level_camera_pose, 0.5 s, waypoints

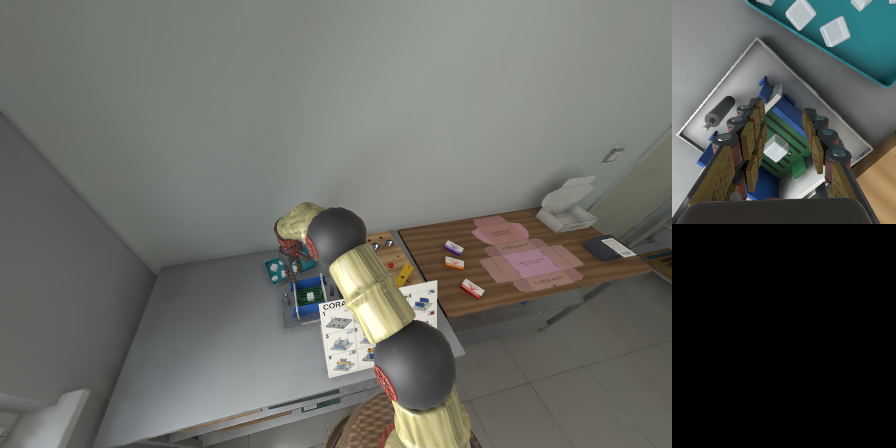R -168 849 566, 0 100 -1, 52 1 86, 37. Base. Camera 1833, 0 70 72, 100 0 0
R458712392500600499552501586037 B500500500

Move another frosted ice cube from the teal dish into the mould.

R441713406500600499462501592037
